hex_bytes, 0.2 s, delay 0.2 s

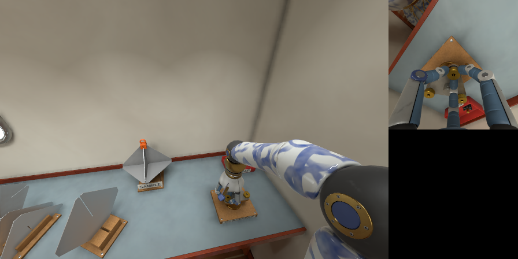R 142 568 367, 1 100 1, -43 -1 90, 19, tips 0 -17 146, 16 9 147, -14 10 147. Base. Camera 669, 0 54 84, 100 0 0

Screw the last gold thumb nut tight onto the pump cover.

7FD7FD8018057FCD4AF718008008007F07FA7FC800800800800800800
